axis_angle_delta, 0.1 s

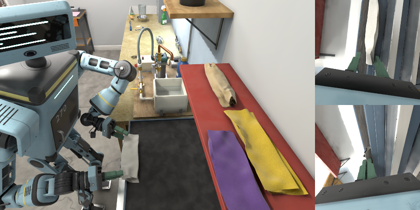R 405 -249 30, 92 35 -17, -15 -6 -99, 2. L 379 -42 18, 94 -26 -23, -22 6 -97, 40. Base. Camera 590 -599 746, -6 74 -67, 100 9 0

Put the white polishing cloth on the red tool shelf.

right gripper: 0.0
left position: 0.0 -0.2 0.3; rotation: 0.66 0.24 -0.71 0.7
base: 0.0 0.0 0.0
